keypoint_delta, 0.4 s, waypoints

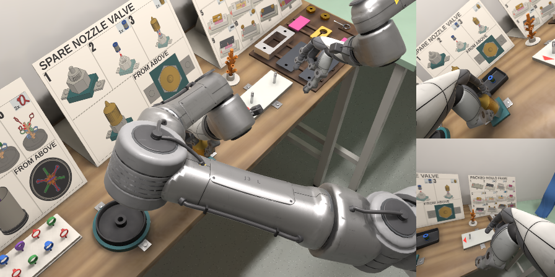R 224 844 875, -46 89 -7, -17 -1 99, 38, tips 12 13 134, 16 88 135, 6 47 80, -11 43 71. L -19 971 758, -1 100 -1, 70 0 -71, 28, tips 15 -27 134, 26 -71 136, 6 -72 135, -11 -46 60. Camera 1887, 0 78 63, 100 0 0

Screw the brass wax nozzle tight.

R500500500501500496499500505t500500500i500500500m500500500r500500500 L500499498481500507521500499t504459482i496523491m500522489r500500500
